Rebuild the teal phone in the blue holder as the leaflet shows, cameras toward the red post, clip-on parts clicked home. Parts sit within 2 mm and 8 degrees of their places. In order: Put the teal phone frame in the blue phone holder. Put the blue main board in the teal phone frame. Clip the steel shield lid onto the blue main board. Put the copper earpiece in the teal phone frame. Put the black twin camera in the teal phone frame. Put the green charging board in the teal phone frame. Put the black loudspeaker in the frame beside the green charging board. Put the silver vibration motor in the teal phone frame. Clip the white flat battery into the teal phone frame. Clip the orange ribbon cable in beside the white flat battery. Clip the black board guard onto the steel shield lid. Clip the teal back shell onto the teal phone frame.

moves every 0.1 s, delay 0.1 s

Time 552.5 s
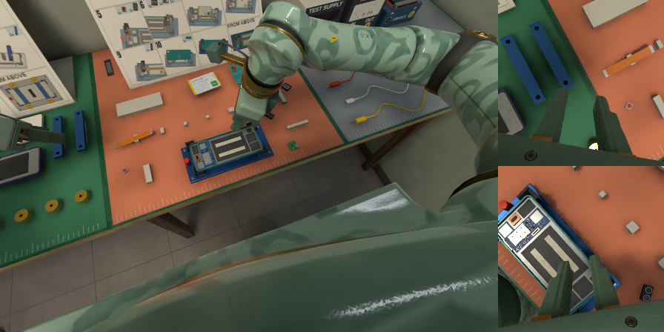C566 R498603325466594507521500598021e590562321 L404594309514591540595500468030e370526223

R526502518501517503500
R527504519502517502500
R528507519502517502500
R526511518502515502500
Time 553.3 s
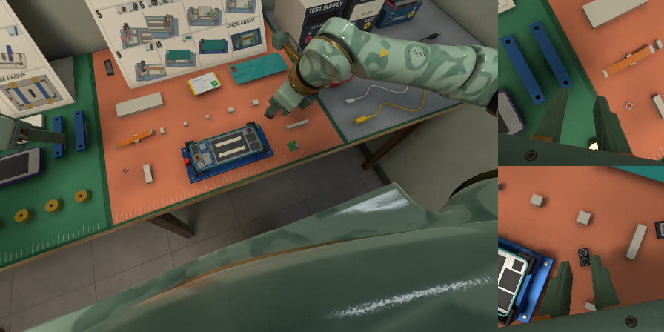C566 R517611340466591524558500581021e607562310 L404594309514591540595500468030e370526223

hold
R500500499
hold
hold
hold
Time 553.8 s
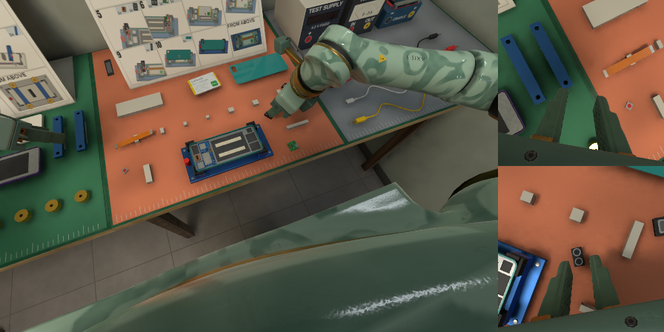C566 R518613340467591524558499581021e607563310 L404594309513591540595500468030e370526223

R500500500
R499502500
R497503500
R496504501
R497504501
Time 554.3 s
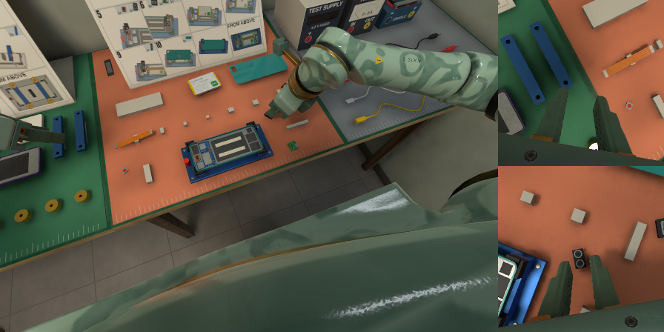C566 R517614340466591524558499581021e606564310 L404594309513591540595500468030e370526223

R497504500
R496504500
R496504501
R498504501
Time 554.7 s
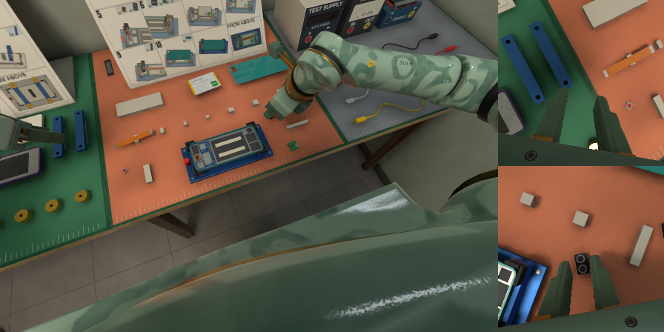C566 R515616341466591524558500581021e604565311 L404594309513591540595500468030e370526223

R499504500
R500504500
R500504500
R500505500
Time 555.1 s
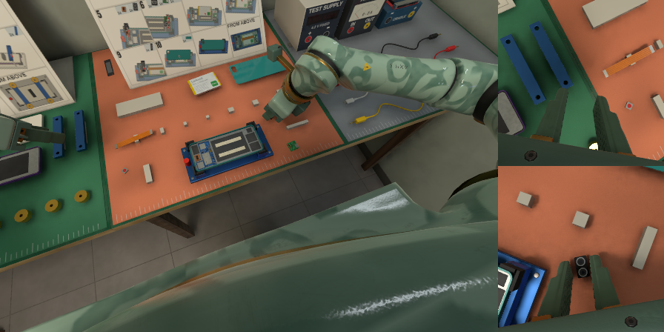C566 R515618341467591524558500581021e604566311 L404594309513591540595500468030e370526223

R500505500
R500504499
R500500500
hold
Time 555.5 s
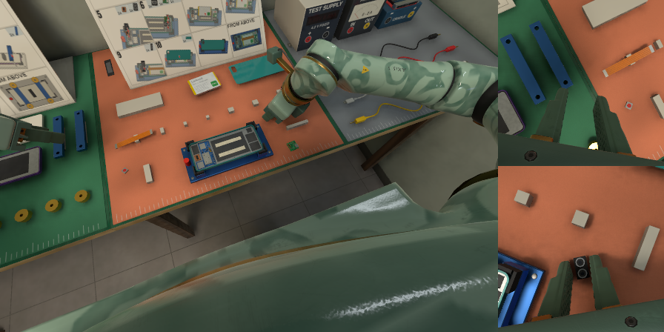C566 R515619341466591525558500581021e604567311 L404594309513591540595500468030e370526223

hold
hold
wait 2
R500498499
hold
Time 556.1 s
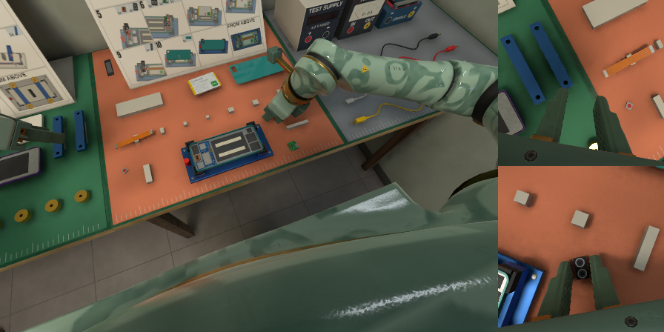C566 R515619341466591524558500581021e604566310 L404594309513591540595500468030e370526223

R500498500
R500499500500500500488
hold
hold
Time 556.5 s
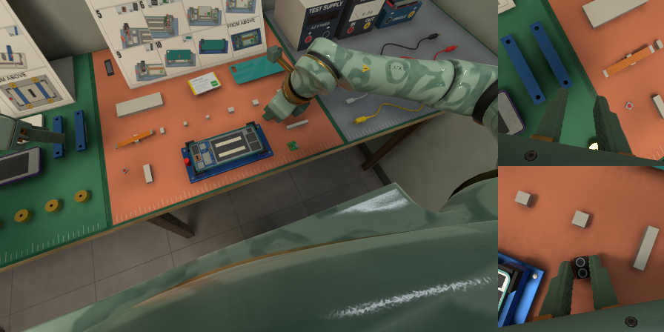C566 R515618341467591524558500581013e604566311 L404594309513591540595500468030e370526223

hold
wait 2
R500493500
R500486499
R497482497
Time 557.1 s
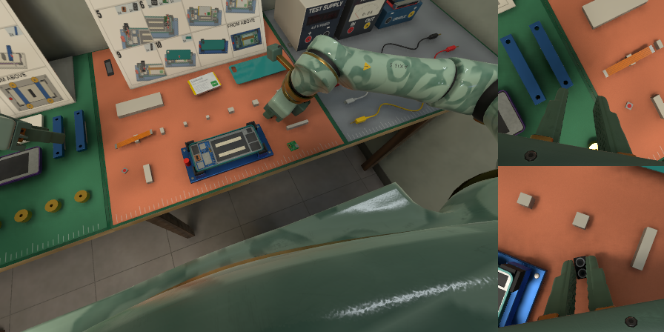C566 R515615341466591524558500581013e604565311 L404594309513591540595500468030e370526223

R492481494500502500500
R480480487500507500500
R468480479500512500500
R460483474500515500500e454486532
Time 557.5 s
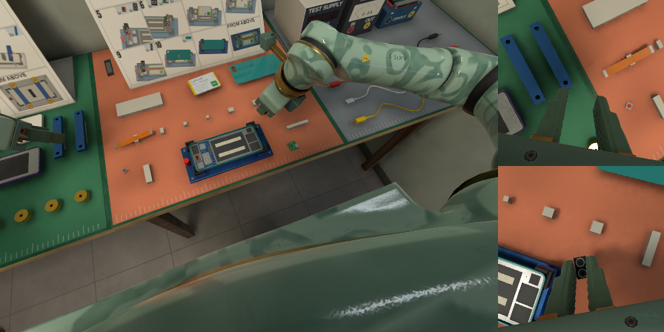C566 R506607335469591528566500575013e595566317 L404594309513591540595500468030e370526223

R457487472500517501500e445462540
R458492472500517500500e436456536
R459496472500517500500e429464525
R459500472500517500500e426474513
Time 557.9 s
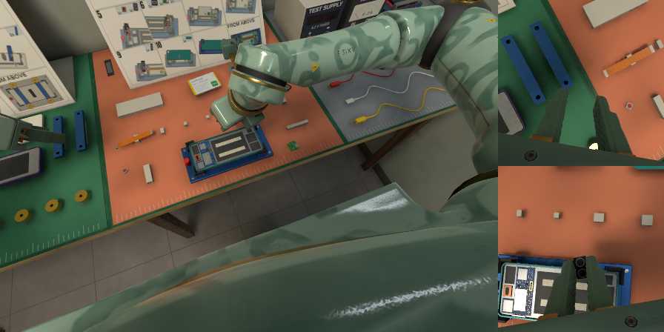C566 R488604323477591536583499556013e568550331 L404594309513591540595500468030e370526223

R459503472499517500500e429485503
R465506476499513500500e441492496
R473509480500509501500e455494493
R483510487500505501500e473496494
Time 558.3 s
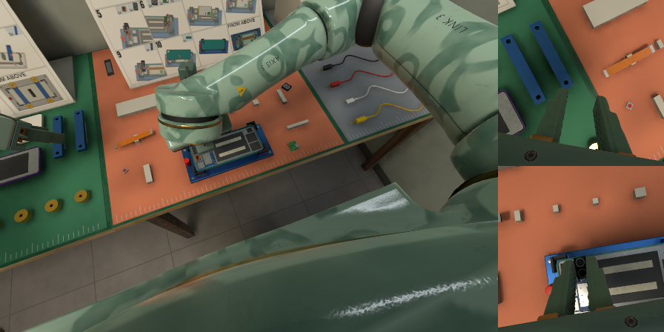C566 R473606313485591540593498538013e542544330 L404594309513591540595500468030e370526223

R492509494e487499496
R497505498
hold
hold
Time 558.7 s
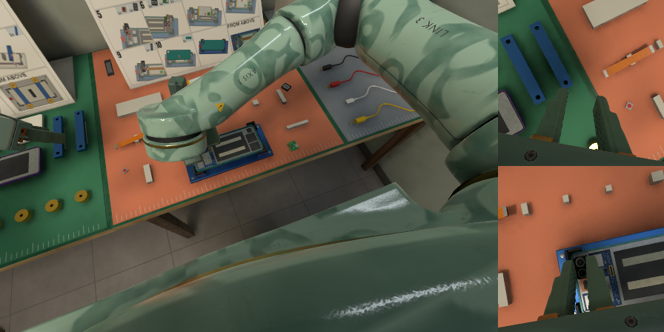C566 R471609312486591540593499537013e538545329 L404594309513591540595500468030e370526223

R501499499
hold
R500501500
R500503500e498497500
R500505500e497495500
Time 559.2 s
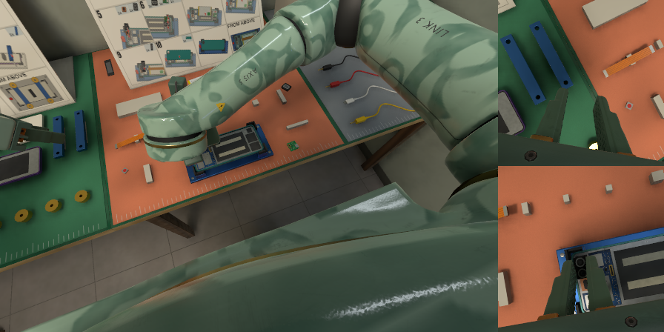C566 R471610312486591539593499537013e538544329 L404594309513591540595500468030e370526223

R500504500e498495500
R501504499e498496500
R501504499e498496500
R500504500e497497500
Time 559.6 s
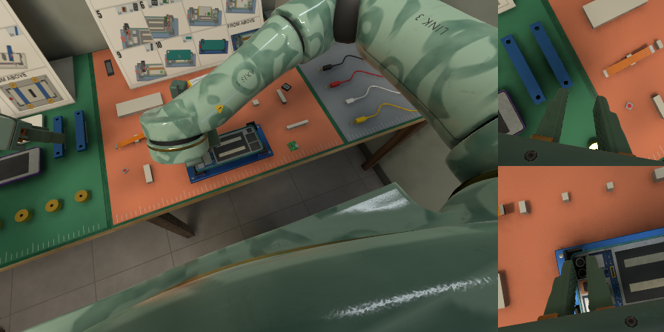C566 R471612312486591540593499537013e537542329 L404594309513591540595500468030e370526223

R500500500e500502500
hold
hold
hold
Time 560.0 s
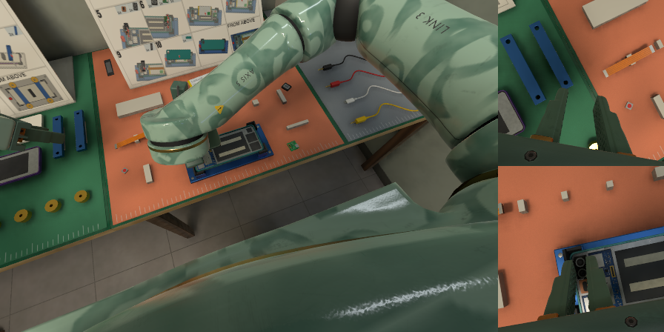C566 R471611312486591539593499537013e537542329 L404594309513591540595500468030e370526223

hold
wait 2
R500499500e498495500
Re498494500
hold
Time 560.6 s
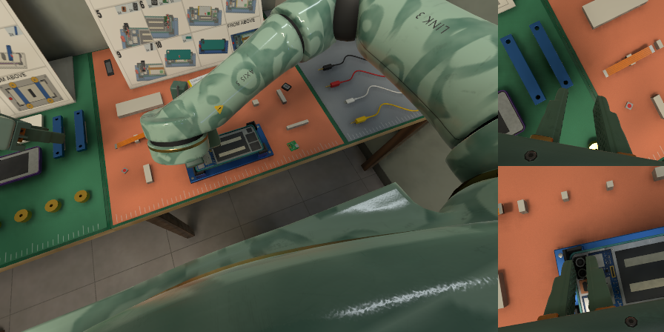C566 R471611312486591540593499537013e536541329 L404594309513591540595500468030e370526223

hold
hold
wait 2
R501499500e500495500
Re499495500
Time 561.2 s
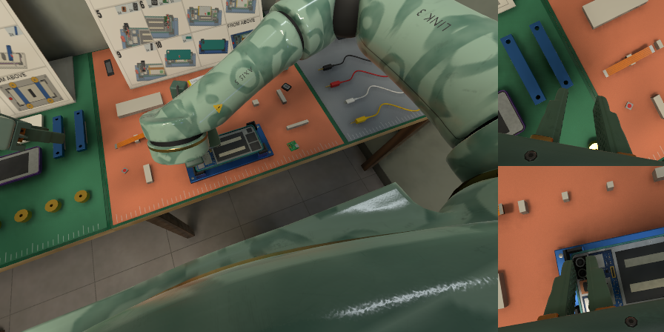C566 R471611312486591539593499537013e536540329 L404594309514591540595500468030e370526223

hold
hold
hold
hold
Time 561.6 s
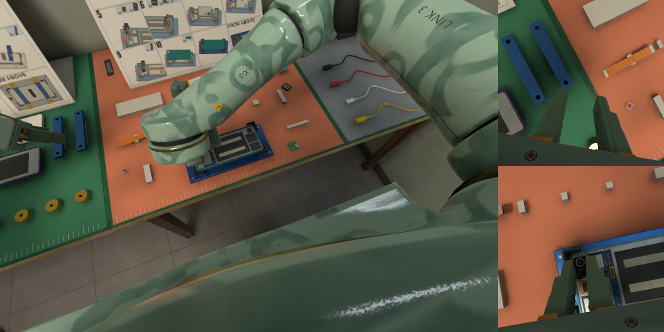C566 R471611312486591540593499537013e536540329 L404594309513591540595500468030e370526223

hold
R501499499
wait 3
R500500500e499497500
Re498495500
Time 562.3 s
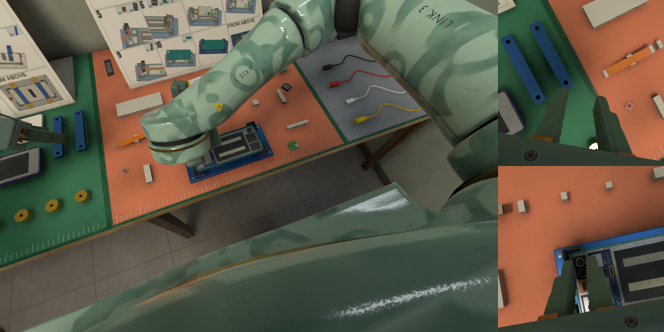C566 R471611312486591539593499537013e536539329 L404594309513591540595500468030e370526223

hold
R500500499500500500510
R500500500500500500504
R500499500
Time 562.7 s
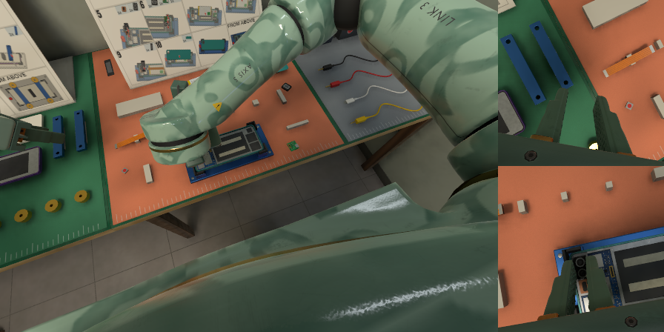C566 R471611312486591540593499537023e536538329 L404594309513591540595500468030e370526223

R500496500e500494500
R501493499500499500500e499489500
R507489500500497500500e506482503
R514487501500493500500e515482505
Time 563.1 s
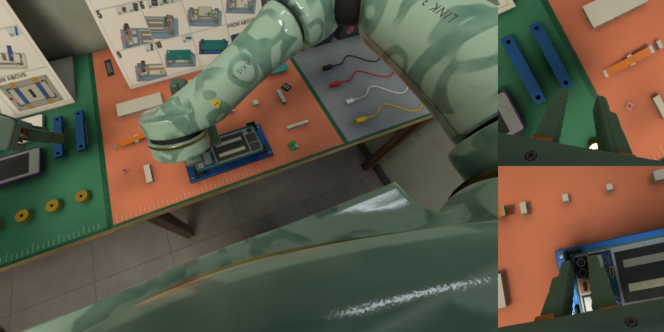C566 R472609312485591539593499538017e536534330 L404594309514591540595500468030e370527223

R522489503500484500500e532485508
R529492504500477500500
R531495504500474500500
R531497504500473500514
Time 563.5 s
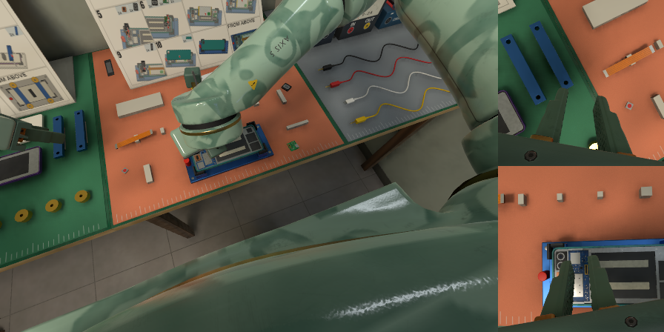C566 R482605313475591534579499561017e554529333 L404594309514591540595500468030e370526223

R531498504500473500500
R531499503500473500500
R531501502500473499500e552491490
R531502502500472499500e547490486
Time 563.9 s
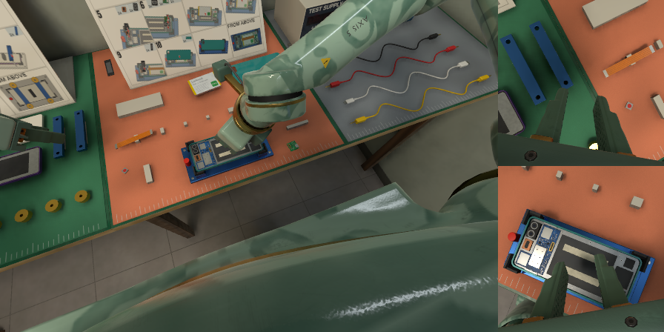C566 R495605315463591521548499588031e579526331 L404594309514591540595500468030e370526223

R531502502499473500500e547492483
R531502503499473500500e546500480
R532503503500473499500e543505479
R533504503500473499500e539508478
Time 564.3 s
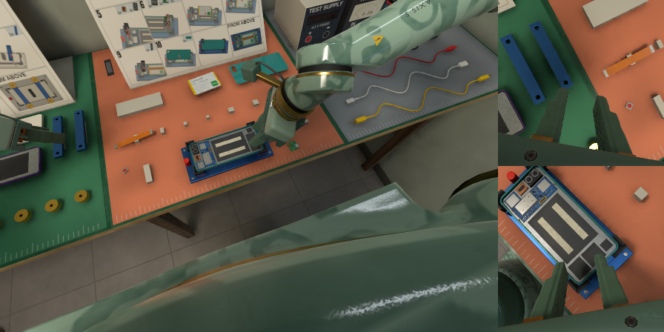C566 R509606316458591504509500600031e599525323 L404594309514591540595500468030e370526223

R534506503500472499500e535510478
R534507503500472499500e530512479
R532510502500476500500e522513482
R529511502499481500500e516509486
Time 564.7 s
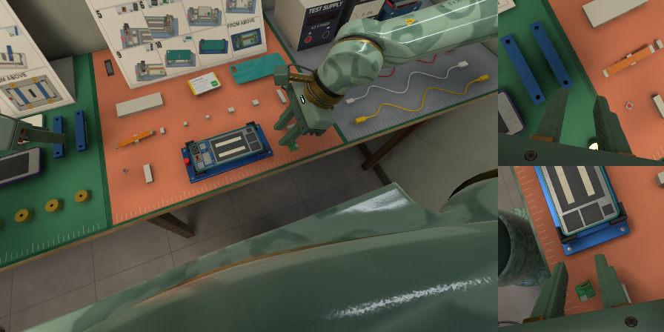C566 R523608317460591487469500595031e612530313 L404594309514591540595500468030e370526223

R520511502500489499500e508508492
R511510501500496499500e504507496
R505506500e500505499
R502502500
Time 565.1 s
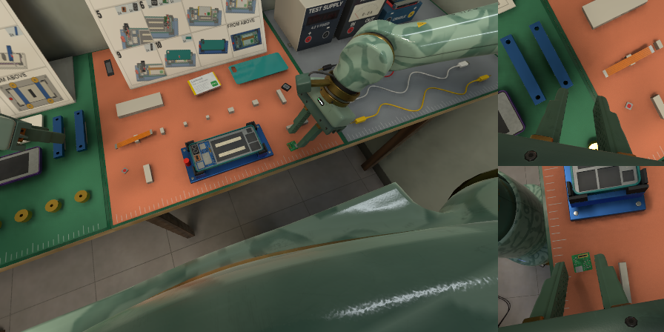C566 R531613318462590481456500590031e615533311 L404594309513591540595500468030e370526223

hold
hold
hold
R498501499
R497503498
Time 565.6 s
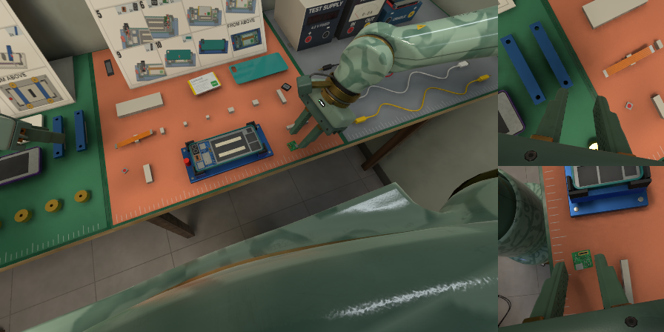C566 R531613318462591481456501590031e615533311 L404594309513591540595500468030e370526223

R497504498
R497504499
R497504499
R497504498
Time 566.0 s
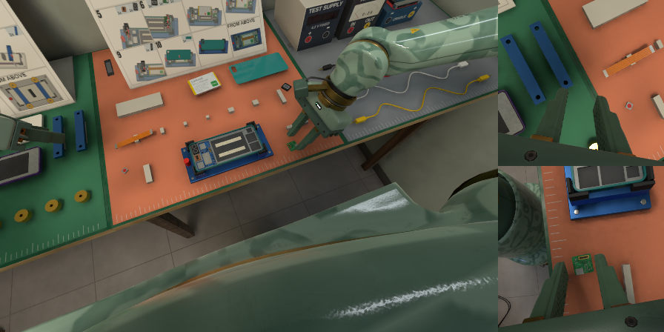C566 R529615318462591481456501590031e613533312 L404594309513591540595500468030e370526223

R497504498
R498504498
R499504499
R500504499
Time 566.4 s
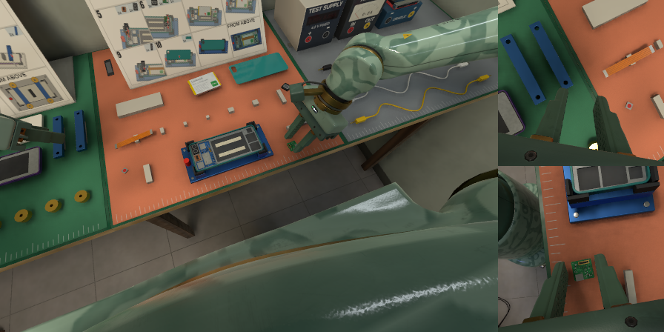C566 R528617317462591481456501590031e612534313 L404594309513591540595500468030e370526223

R500504500
R500504500
R500504500
R500505500
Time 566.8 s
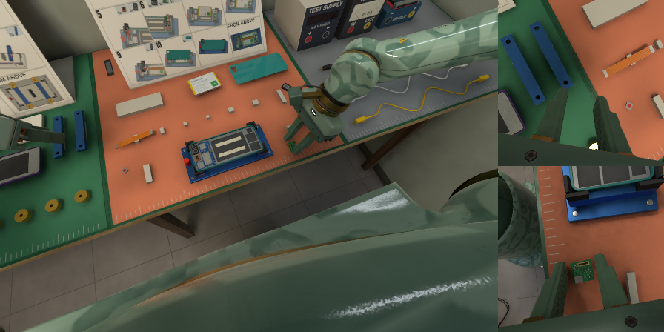C566 R528619317462591481456501590031e612535314 L404594309513591540595500468030e370526223

R500500500
hold
hold
hold
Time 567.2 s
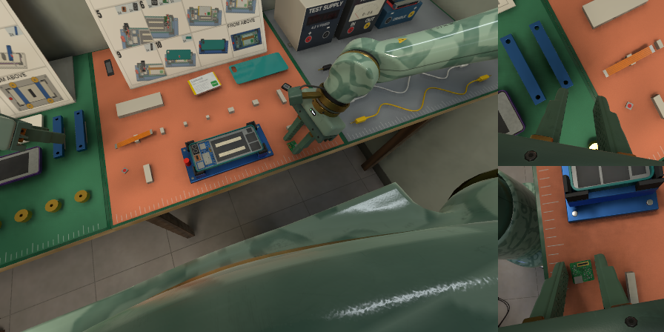C566 R528619317462591481456501590031e612535314 L404594309513591540595500468030e370526223

hold
hold
hold
R500500499501500500488
hold
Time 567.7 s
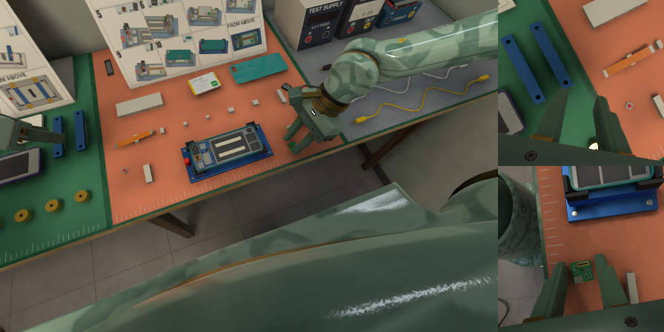C566 R528619317462591481456501590025e612535314 L404594309513591540595500468030e370526223

hold
R500500500
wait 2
R500494500
R500487500
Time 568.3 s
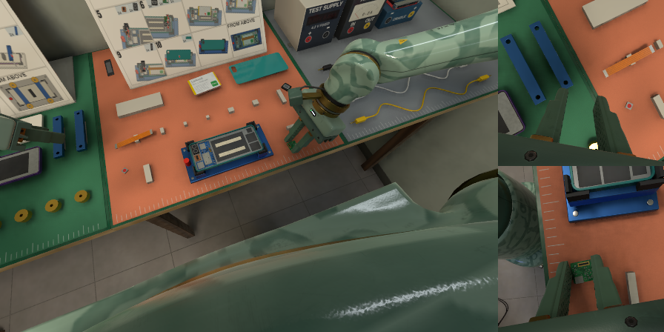C566 R528618317462591482456500590023e612535313 L404594309513591540595500468030e370526223

R497484500
R491484500
R479482501499502499500
R468481503500503499500
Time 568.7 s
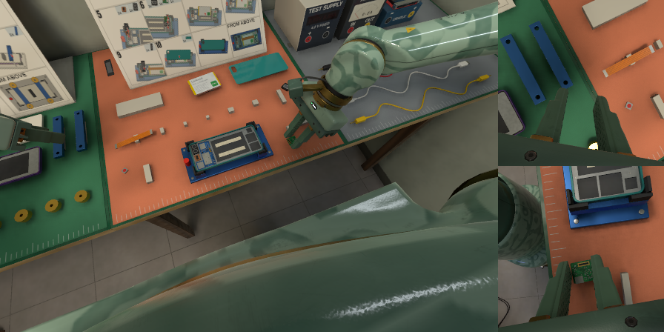C566 R525612317462591482457500590023e610532315 L404594309513591540595500468030e370526223

R461485503500503500500
R459491503500504500500
R464499503500504500500e465497520
R472504502
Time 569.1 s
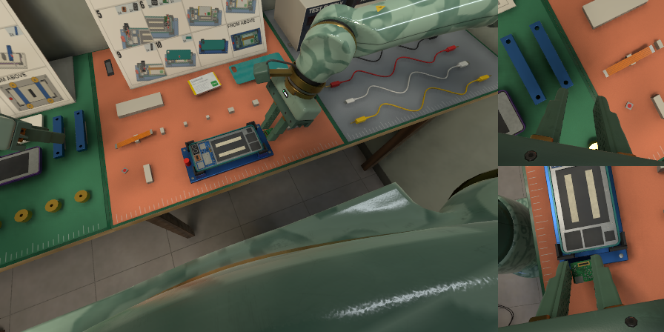C566 R509607319463591483462501592023e595530325 L404594309513591540595500468030e370526223

R483507501500501501500
R493508501
hold
R500501500
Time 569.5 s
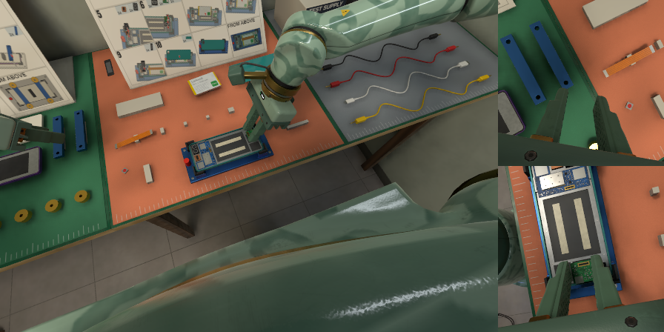C566 R502610319462591484463501593023e590532327 L404594309513591540595500468030e370526223

hold
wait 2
R501502499
R500504499
R500504500501501500500
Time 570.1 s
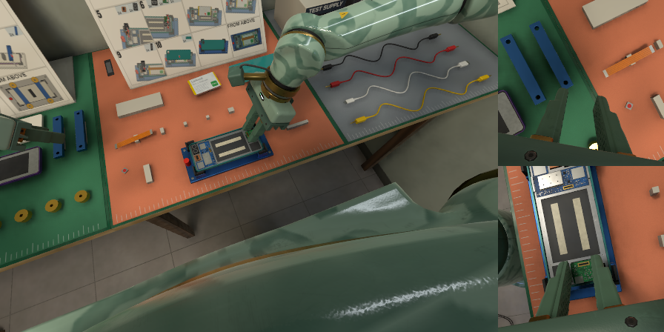C566 R502610319462591484463501593023e590532327 L404594309513591540595500468030e370526223

R500504500
R500504499
R500504499
R500504500
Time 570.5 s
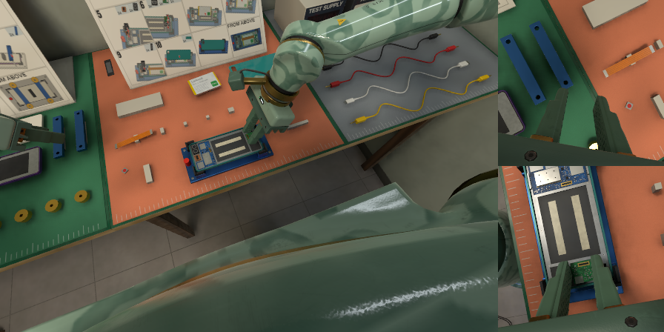C566 R502612319462591485464500593023e590533328 L404594309513591540595500468030e370526223

R500500500
hold
hold
hold
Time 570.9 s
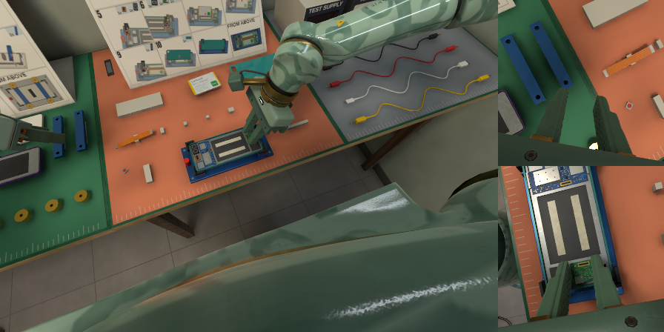C566 R502612319462591485464500593023e590533328 L404594309513591540595500468030e370526223

hold
hold
hold
R500499499
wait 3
R501500500
hold
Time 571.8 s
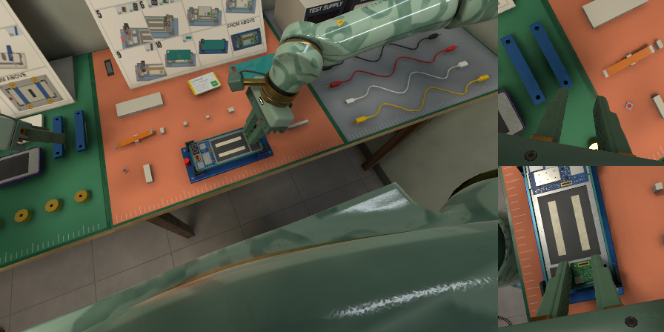C566 R502612319462591485464500593023e590533328 L404594309513591540595500468030e370526223

R501500499500500500510
R500499499500500500504
hold
hold
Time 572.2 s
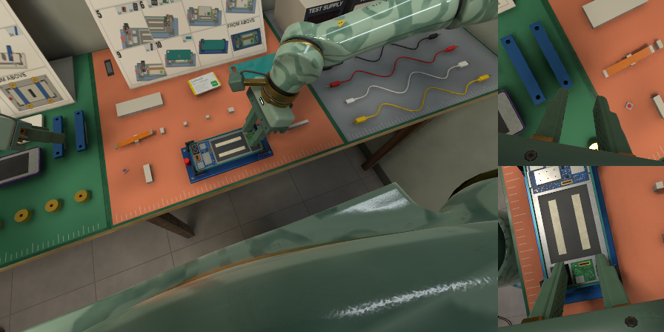C566 R502612319462591485464501593027e590533328 L404594309513591540595500468030e370526223

hold
R500497500
R501493500
R503489503500504500500
R504488508500509500500
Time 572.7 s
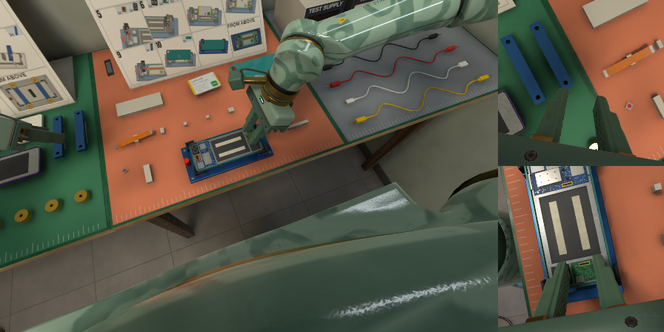C566 R503610319462591485465501594027e591532327 L404594309514591540595500468030e370526223

R506491513500517499500
R508494516500524499500
R509496518501528499500
R509497518501529499500
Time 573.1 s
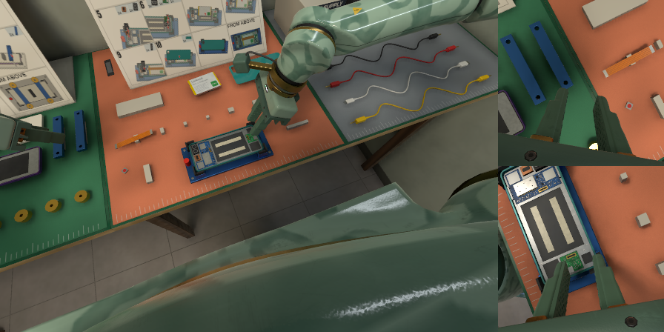C566 R505607326460592497493501600027e596531325 L404594309514591540595500468030e370526223

R508498517500528499500
R508499516500528499503
R509500516500529499500e500500500
R509500517500529499500
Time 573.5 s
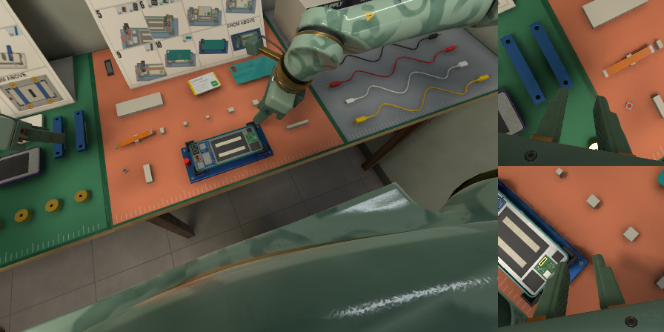C566 R509606333464593513535500594027e597532324 L404594309514591540595500468030e370526223

R509500517499529499500
R510500516499529499500
R510501515499528499500
R510501516499528499500
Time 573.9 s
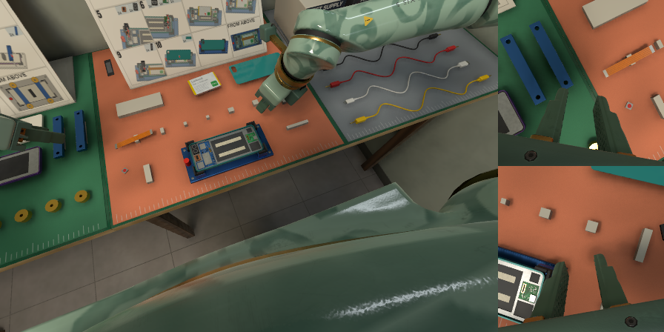C566 R513607340475593525572500569030e596534325 L404594309513591540595500468030e370526223

R510501516499528499500
R510501515499529499500e490499505
R510502515499529499500e490500505
R510502515499528499500e489500505
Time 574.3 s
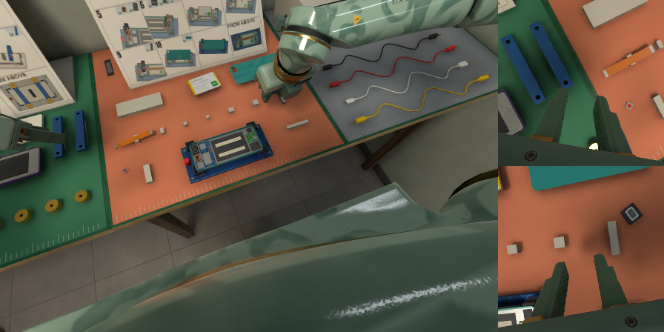C566 R517608347489594532595500533030e592534327 L404594309513591540595500468030e370526223

R510502514499528500500
R511502515499529500500
R511503515499528500500
R511503514499528500500
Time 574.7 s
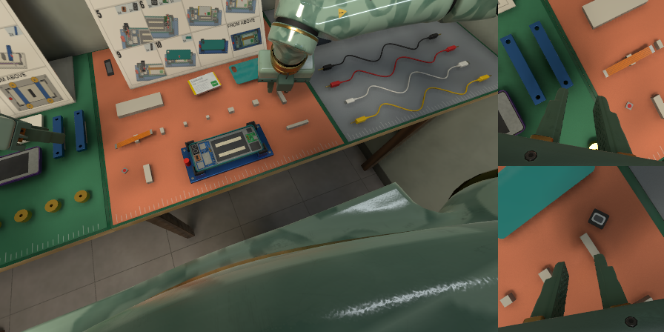C566 R522609354504595532599500489030e588535328 L404594309513591540595500468030e370526223

R511504515499528500500
R511505515498528500500
R510504514499524501500
R509505512499519501500
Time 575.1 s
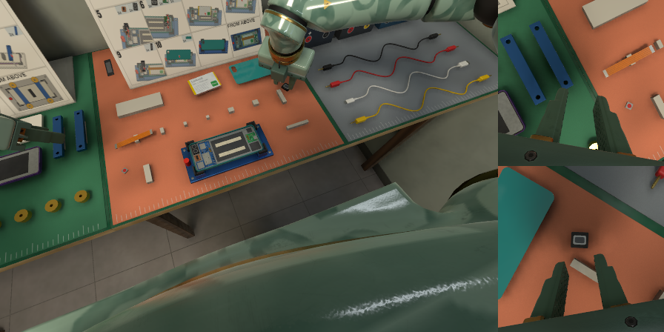C566 R526611361516596525586499449030e585538329 L404594309513591540595500468030e370526223

R507506509500512500500
R505505507500506500500
R503503504500502500500
hold
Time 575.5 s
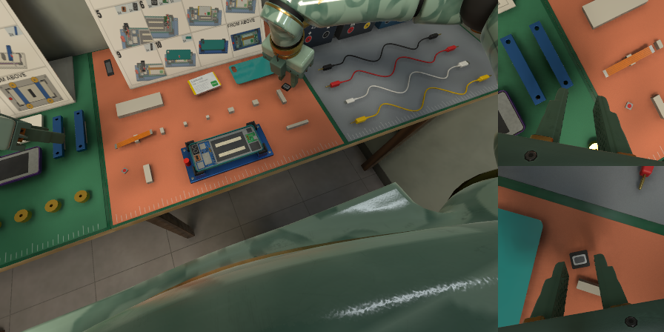C566 R529613365519596522577499436030e584539329 L404594309513591540595500468030e370526223

hold
hold
R501501500
R501503502
R501504503
